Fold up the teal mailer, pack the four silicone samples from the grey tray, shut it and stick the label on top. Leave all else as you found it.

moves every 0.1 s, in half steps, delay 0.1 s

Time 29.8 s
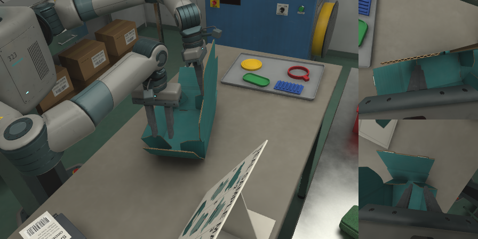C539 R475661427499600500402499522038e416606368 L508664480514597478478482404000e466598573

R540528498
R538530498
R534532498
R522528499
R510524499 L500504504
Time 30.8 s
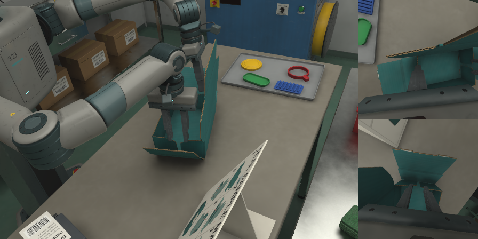C539 R485665426500600500402500522037e420608373 L505659483512598483479485403000e465594573

L497448630521502515516
L509466637521500515500
L517484637519500513534
L522514625514500509500
L520540609508500504509e485522553
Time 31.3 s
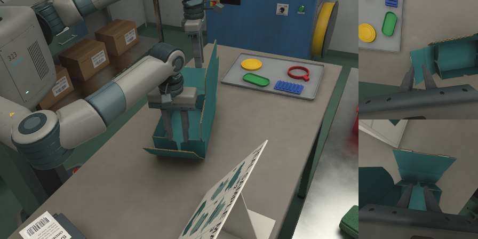C539 R485665426500600500403500522037e420608372 L506649512501600497479498402044e460588587

L514558569
L504560530
L500542502
hold
hold
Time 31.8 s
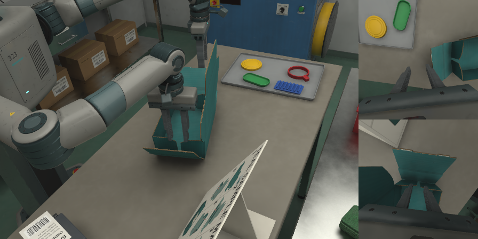C539 R485665426500600500403500522037e420608372 L508659523500600500478500402052e459593593

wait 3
L500500500
L502500498
hold
hold
L500500498
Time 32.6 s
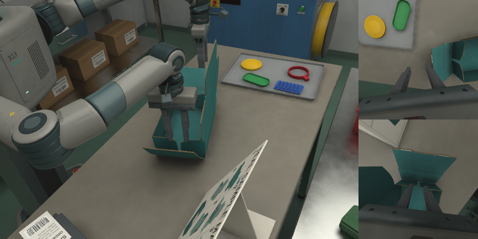C539 R485665426500600500403500522037e420608372 L509660523500600500479500402052e459593592

hold
hold
L487472443
L476446393e524466417
L471436366e527458397
R496520496 L472452376
